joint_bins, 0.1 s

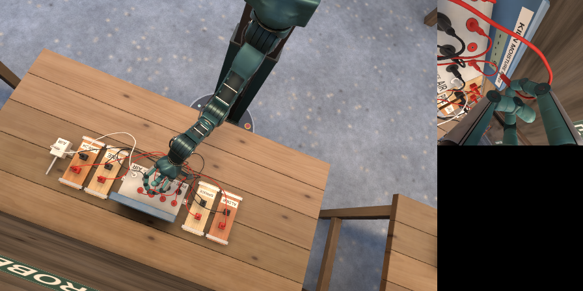R joints 13 33 97 -5 -113 3, 654 -163 189, 79 -31 -53, 51 -14 85, 16, tips 0 30 106, 8 5 150, -8 5 149. Torso joints 698. Base. Camera 726 -37 1194, -31 4 -95, -35 92 16

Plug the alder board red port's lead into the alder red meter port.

128 125 119 129 137 130 0 128 128 128 128 128 128 128 128 128 128 128 128 128
